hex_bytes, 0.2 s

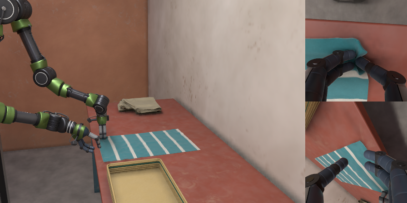R -287 649 1431, 56 80 23, -82 49 28, 28, tips 0 -23 146, 12 22 147, -12 22 147. L -299 723 1740, 1 100 -4, -21 5 98, 1, tips 0 8 141, 12 -10 143, -12 -10 143. Base. Camera 1539, 0 28 96, 100 0 0

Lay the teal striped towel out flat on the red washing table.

800800800800800800C6C8008008008008008008008008008017E57FD800800800EEA8008318118007D38178007E2809800800800
